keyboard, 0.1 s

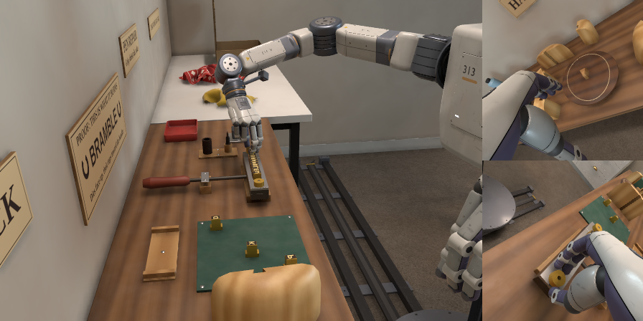R 12 465 1109, 0 100 0, 40 0 -91, 26, tips 14 25 124, 23 67 126, 6 66 126, -11 43 57, -22 41 52. L 242 268 339, 0 100 0, 96 0 29, 96, tips 15 12 123, 21 -106 124, 4 -106 125, -13 -107 122, -28 -104 102. Base. Camera 539, -1 42 91, 100 3 0

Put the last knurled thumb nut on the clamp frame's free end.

R> r2 q13 z6 thumb 1 2 0 little -1 1 0
